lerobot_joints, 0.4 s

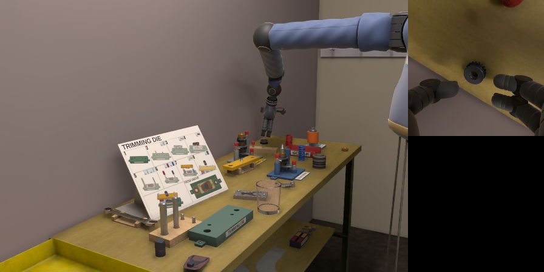R joints 92 36 115 77 53 -7 75, 443 -1073 67, 13 -29 -95, 17 95 -26, 46, tips 0 -35 159, 15 33 160, -15 34 160. Torso joints 874. Base. Camera 791 1246 573, 0 -98 -22, -100 1 -3
{"j1.pos": 92.1, "j2.pos": 36.1, "j3.pos": 114.7, "j4.pos": 76.7, "j5.pos": 52.5, "j6.pos": -6.5, "j7.pos": 74.7, "grip.pos": 30, "thumb_x.pos": 0.0, "thumb_y.pos": -35.4, "thumb_z.pos": 159.0, "index_x.pos": 15.2, "index_y.pos": 33.3, "index_z.pos": 160.4, "middle_x.pos": -15.2, "middle_y.pos": 33.9, "middle_z.pos": 160.1, "t1.pos": 873.6, "forward.pos": 0.0, "left.pos": 0.0, "turn_left.pos": 0.0}

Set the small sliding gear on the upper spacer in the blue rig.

{"j1.pos": 88.5, "j2.pos": 47.7, "j3.pos": 120.8, "j4.pos": 52.4, "j5.pos": 63.2, "j6.pos": 15.0, "j7.pos": 84.1, "grip.pos": 30, "thumb_x.pos": 0.0, "thumb_y.pos": -35.0, "thumb_z.pos": 159.6, "index_x.pos": 15.2, "index_y.pos": 33.3, "index_z.pos": 160.3, "middle_x.pos": -15.2, "middle_y.pos": 34.0, "middle_z.pos": 160.1, "t1.pos": 873.6, "forward.pos": 0.1, "left.pos": 0.1, "turn_left.pos": 0.0}
